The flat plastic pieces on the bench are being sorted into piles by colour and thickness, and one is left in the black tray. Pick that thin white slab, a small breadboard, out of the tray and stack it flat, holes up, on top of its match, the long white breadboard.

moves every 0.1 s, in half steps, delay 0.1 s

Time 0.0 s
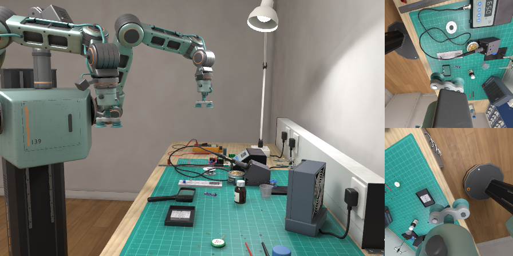C509 R444539483504600502403504522040e368473490 L512535585502600493589495454040e443464570

hold
L498500490500506500500
L496504476498514500500
L493508461496522501500
L490510447494530501500
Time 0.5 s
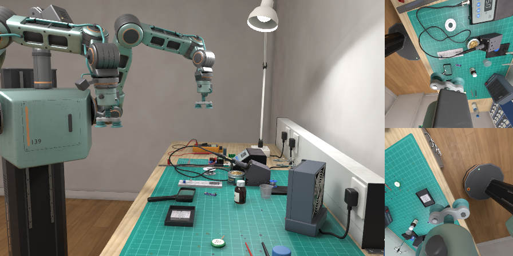C509 R444539483504600502403504522040e368473490 L512535582502600492586494449040e443465569

L488512437494536501500
L488514435494538501500
L488516435494538501500
L488518435492538500500e495500497
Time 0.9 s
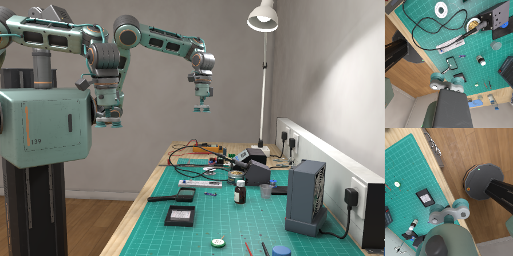C509 R444539483504600502403504522040e368473490 L510538569498599488570493429040e442466566

L488518435492538500500
L486518435492538500500
L488520437492536500500e504508489
L490522435489536498500e504502499
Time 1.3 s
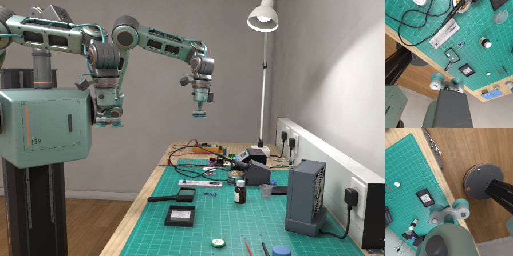C509 R444539483504600502403504522040e368473490 L507542556495599484548489413040e442467563

L488522437489538498500
L489522439489538498500
L489524439489538498500
L488526437489536496500
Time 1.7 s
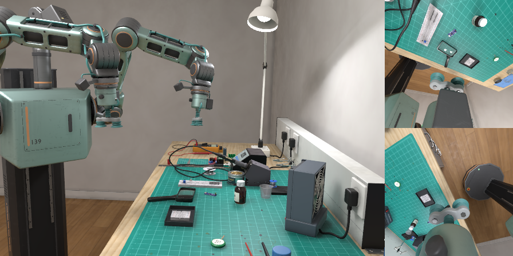C509 R444539483504600502403504522040e368473490 L505547542491597479522482404040e443469562

L489526439489536496500e508510490
L489526439489536496500e513510492
L489528439489536496500e514516485
L489530439489536494500e512524475
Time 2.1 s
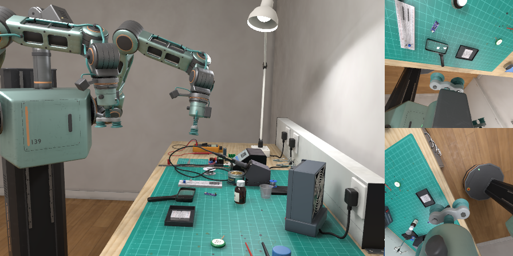C509 R444539483504600502403504522040e368473490 L502553529487596475496474403040e445472559

L491532441489536494500
L489532441487536494500
L489534443487536494500
L490536445486536492500
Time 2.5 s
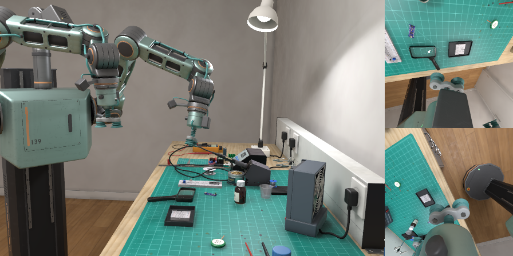C509 R444539483504600502403504522040e368473490 L500561515483594471466466412040e449479552

L490538445486536492500
L488540445486536492500
L488542447486534492500e517528485
L489546451486534492500e518528486
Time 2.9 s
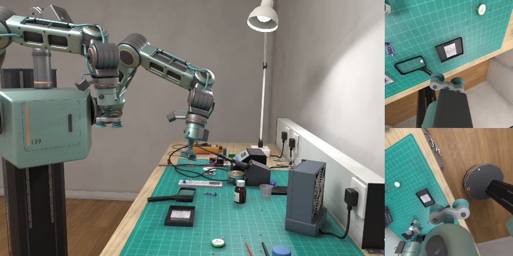C509 R444539483504600502403504522040e368473490 L498569503480592467443461427040e452485547

L490548455484534491500
L490550459484534491500
L489550465486532490500
L491546473488528492500
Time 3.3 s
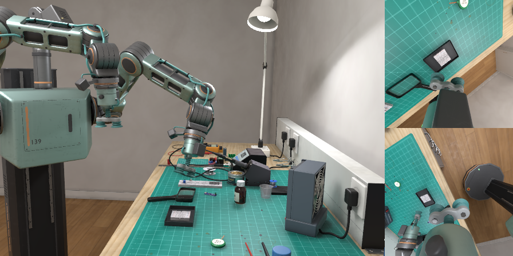C509 R444539483504600502403504522040e368473490 L495580495477590462425459448040e455493543

L493538483491520494500
L496526491493514495500
L497516494495508497500
L498506498498504498500
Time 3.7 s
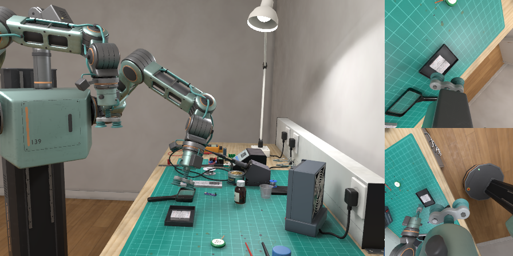C509 R444539483504600502403504522040e368473490 L494586492476589460418459459040e456497541

hold
hold
L500502500
L493518495504500497500
L484536491509500496500
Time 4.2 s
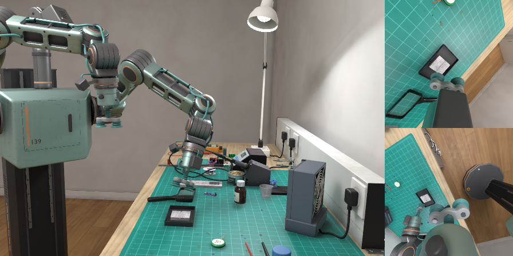C509 R444539483504600502403504522040e368473490 L494587492476589460418460460040e455498540

L477552488513500493500
L475558488515502491500
L480552490511502492500e484518481
L486538490505500495460e499506496
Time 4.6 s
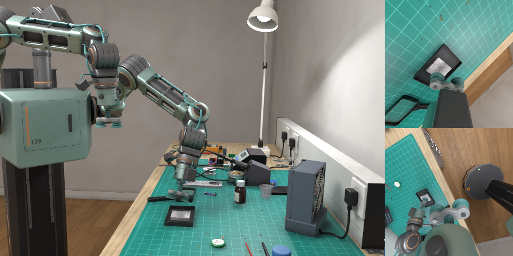C509 R444539483504600502403504522040e368473490 L490598490480593469416467457040e451503534

L490526492e507502503
L493518493e504504501
L492514491e506504501
L492514491e506504501
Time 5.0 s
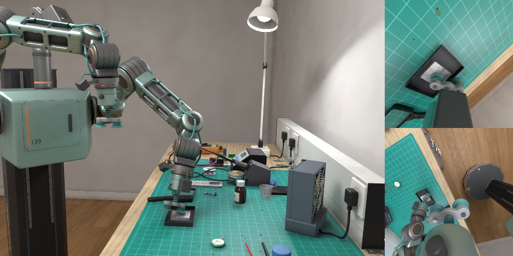C509 R445539483504600502403504522040e368473490 L488603488481593470415469457000e452504535

L495514493
L497512494
L501508494500492500500
L503504493500484500500
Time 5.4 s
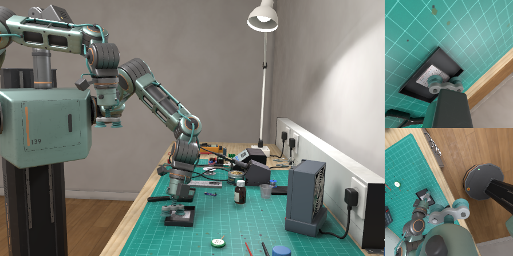C509 R444539483504600502403504522040e368473490 L487605486481594470416469456000e453505534

L505502493500476500500
L507500493500470500500
L509500494500468500500e501488506
L509502494500468500500e510486512
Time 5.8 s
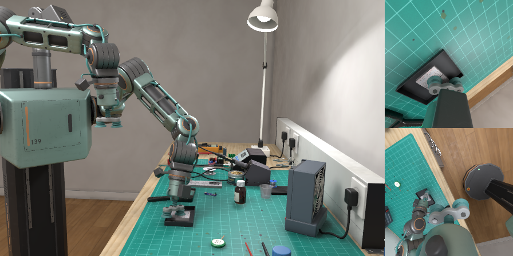C509 R444539483504600502403504522040e368473490 L488606485486594468423470444000e452504534

L509502494498468500500e506488509
L509500494498468500500
L509498496500470500500
L509496496500470500500
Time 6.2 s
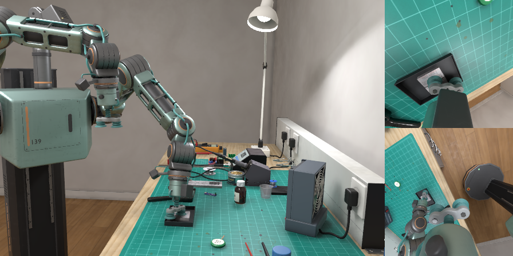C509 R444539483504600502403504522040e368473490 L490605484495594466440470426000e451501536

L510496498498472502500
L510492498496476501500
L508478500494476501500e501476514
L506460499490476500500e503462526
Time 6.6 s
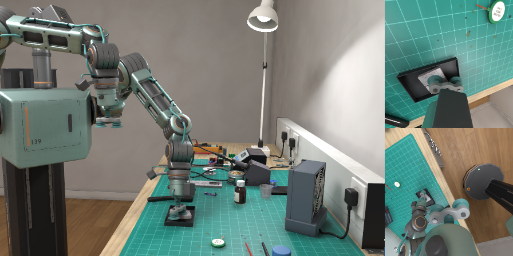C509 R445539483504600502403504522040e368473490 L492604483502594466455471415000e450498537

L506442497486474501500e498452531
L506438497484472499500e487452527
L506458497488480500500e491468518
L502484498e500488508
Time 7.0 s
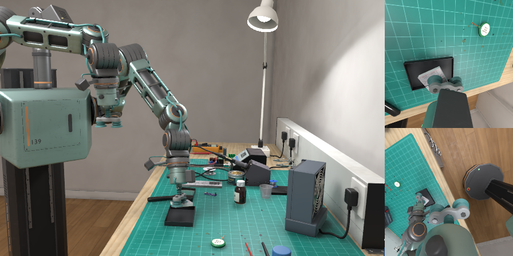C509 R444539483504600502403504522040e368473490 L493593483510591461472465411000e448489541

L502498498494500501500e503498504
Le503500504
hold
R498498500 L499500504494500501500
